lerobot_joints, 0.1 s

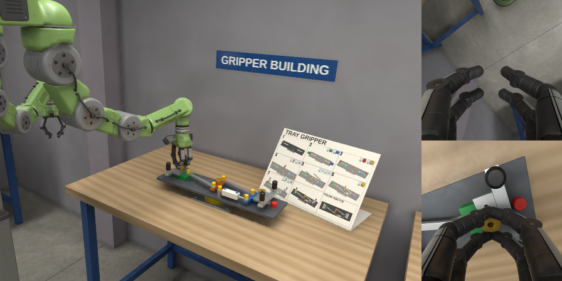R joints 3 26 26 47 138 123 61, 617 -225 956, 0 0 -100, 29 96 0, 0, tips 20 -4 145, 18 2 145, -18 2 145, -18 -4 145. L joints 31 -8 48 78 106 164 42, 426 402 1011, 0 0 -100, -83 55 0, 23, tips 19 19 146, 18 -19 146, -18 -19 146, -18 18 146. Torso joints 836. Base. Camera -465 -1075 1534, 80 52 -32, 56 -83 4
{"right_j1.pos": 3.1, "right_j2.pos": 26.3, "right_j3.pos": 25.8, "right_j4.pos": 46.9, "right_j5.pos": 137.6, "right_j6.pos": 123.0, "right_j7.pos": 61.2, "right_grip.pos": 0, "right_thumb_x.pos": 19.6, "right_thumb_y.pos": -4.2, "right_thumb_z.pos": 145.1, "right_index_x.pos": 18.4, "right_index_y.pos": 2.1, "right_index_z.pos": 144.8, "right_middle_x.pos": -18.4, "right_middle_y.pos": 2.5, "right_middle_z.pos": 145.4, "right_ring_x.pos": -18.4, "right_ring_y.pos": -3.7, "right_ring_z.pos": 144.9, "left_j1.pos": 30.7, "left_j2.pos": -8.1, "left_j3.pos": 48.4, "left_j4.pos": 77.9, "left_j5.pos": 105.8, "left_j6.pos": 163.9, "left_j7.pos": 41.5, "left_grip.pos": 18, "left_thumb_x.pos": 18.6, "left_thumb_y.pos": 19.3, "left_thumb_z.pos": 146.2, "left_index_x.pos": 18.4, "left_index_y.pos": -19.3, "left_index_z.pos": 146.4, "left_middle_x.pos": -18.4, "left_middle_y.pos": -19.4, "left_middle_z.pos": 146.2, "left_ring_x.pos": -18.4, "left_ring_y.pos": 18.4, "left_ring_z.pos": 146.0, "t1.pos": 836.0, "forward.pos": 0.0, "left.pos": 0.0, "turn_left.pos": 0.0}

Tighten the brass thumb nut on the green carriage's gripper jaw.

{"right_j1.pos": 3.1, "right_j2.pos": 27.4, "right_j3.pos": 22.7, "right_j4.pos": 49.6, "right_j5.pos": 137.0, "right_j6.pos": 124.1, "right_j7.pos": 87.5, "right_grip.pos": 0, "right_thumb_x.pos": 18.8, "right_thumb_y.pos": 6.8, "right_thumb_z.pos": 139.3, "right_index_x.pos": 18.4, "right_index_y.pos": -13.7, "right_index_z.pos": 136.0, "right_middle_x.pos": -18.4, "right_middle_y.pos": -13.8, "right_middle_z.pos": 135.7, "right_ring_x.pos": -18.4, "right_ring_y.pos": 12.2, "right_ring_z.pos": 136.4, "left_j1.pos": 30.7, "left_j2.pos": -8.1, "left_j3.pos": 48.4, "left_j4.pos": 77.9, "left_j5.pos": 105.8, "left_j6.pos": 163.9, "left_j7.pos": 41.6, "left_grip.pos": 18, "left_thumb_x.pos": 18.6, "left_thumb_y.pos": 19.4, "left_thumb_z.pos": 146.2, "left_index_x.pos": 18.4, "left_index_y.pos": -19.9, "left_index_z.pos": 146.4, "left_middle_x.pos": -18.4, "left_middle_y.pos": -19.5, "left_middle_z.pos": 146.1, "left_ring_x.pos": -18.4, "left_ring_y.pos": 18.5, "left_ring_z.pos": 145.9, "t1.pos": 836.0, "forward.pos": -0.1, "left.pos": 0.0, "turn_left.pos": 0.0}
